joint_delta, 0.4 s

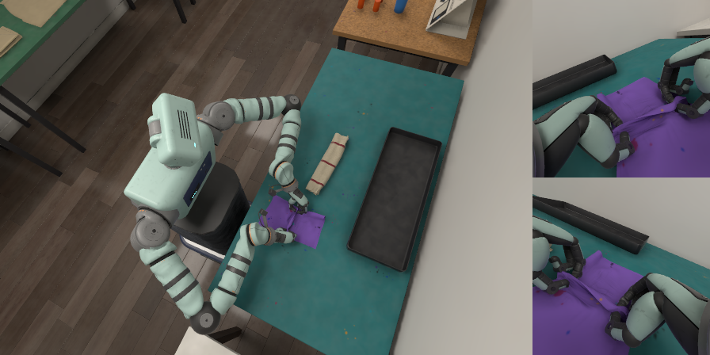R joints 71 48 -72 125 50 -82 132, 470 -9 -1, 0 44 -90, 100 0 0, 0, tips 16 25 91, 17 38 89, 6 37 56. L joints 60 58 -61 130 51 -76 119, 471 76 -1, 0 -44 -90, -100 0 0, 0, tips 15 -30 90, 16 -42 91, 5 -37 55. Torso joints 156. Base. Camera 599 -248 1117, -25 34 -91, 91 39 -10

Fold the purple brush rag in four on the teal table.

R573528526536682466525500t499509495i502491494m500500497 L577537521539694443532500t501489494i503510493m500499497
